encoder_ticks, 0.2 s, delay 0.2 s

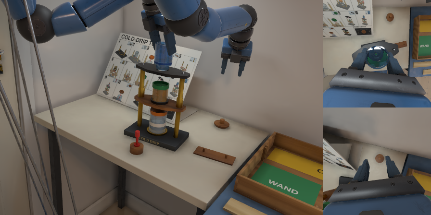R joints 3 37 55 13 -68 151, 743 -199 233, 43 20 -88, 41 -91 0, 48. L joints -35 18 105 -8 -102 -161, 516 -54 317, 36 -9 -93, -23 -97 0, 57. Torso joints 817. Base. Camera -289 -592 540, 76 50 -40, 58 -81 8
2079,2473,2672,2201,1279,3761,48,1646,2249,3237,1954,893,216,57,817,0,0,2048

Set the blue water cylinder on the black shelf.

2079,2473,2673,2201,1279,3761,48,1646,2245,3230,1954,904,218,47,817,0,0,2048
